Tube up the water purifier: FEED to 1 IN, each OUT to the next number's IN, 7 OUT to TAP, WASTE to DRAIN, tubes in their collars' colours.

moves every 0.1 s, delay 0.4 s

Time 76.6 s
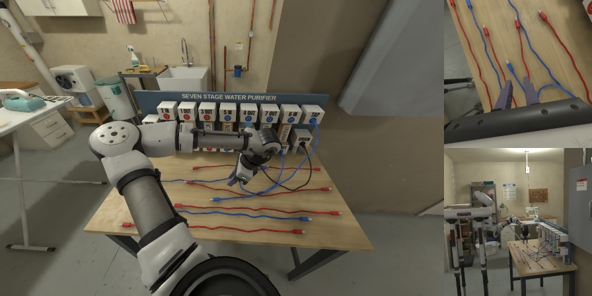C541 R507624333458590509519499598023e445555306

hold
R500500500
hold
R500501500
R497507499500499499500
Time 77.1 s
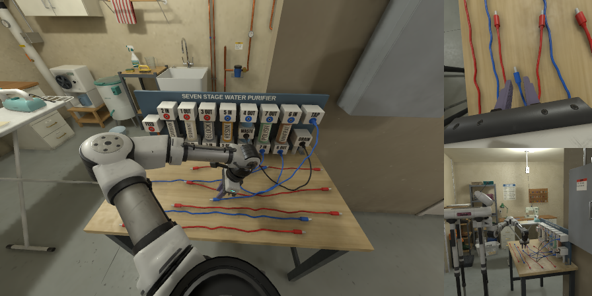C541 R497640331457590500498499600023e440560304

R494513498499497499500
R495518498
R497520499
R500518500
R500512500
R500506500
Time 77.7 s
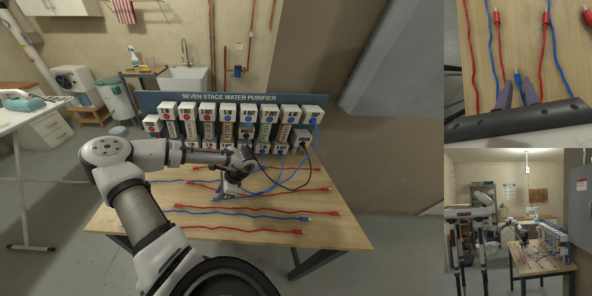C541 R496643330458591498496500600023e439562303

R500502500
hold
hold
R500501500500499500477
hold
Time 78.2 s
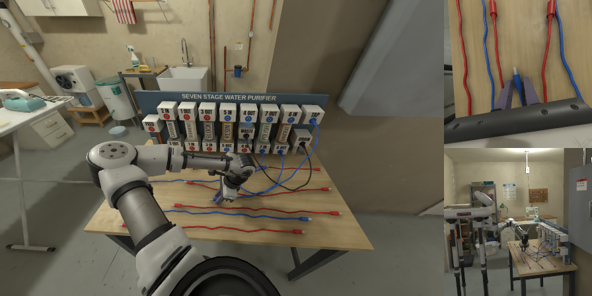C541 R495649330458591498496500600023e439567305

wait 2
R500499501500501500500
R502490502500503500500e502491499
R505479502500505500500e503484498
R510469503501511500500e504480498
R513465505500516500500e505479498
